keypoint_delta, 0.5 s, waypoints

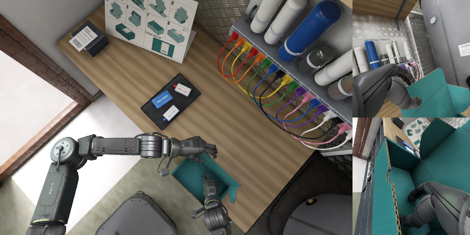R 131 1043 -65, 4 100 5, -3 -5 100, 38, tips 13 14 104, 20 65 106, 6 65 105, -8 33 56, -18 33 50. L 108 800 40, 62 72 -31, -78 51 -37, 36, tips 12 -15 104, 20 -63 106, 5 -64 105, -8 -33 56, -18 -33 50. Base. Camera 1059, 0 98 22, 100 0 0

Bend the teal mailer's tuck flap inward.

R501510498499501507500500498t503501501i500500500m500501500r500500500l500500500 L501502502505496503493504497t500495500i500506500m500505500r500499500l500500500 B500500500
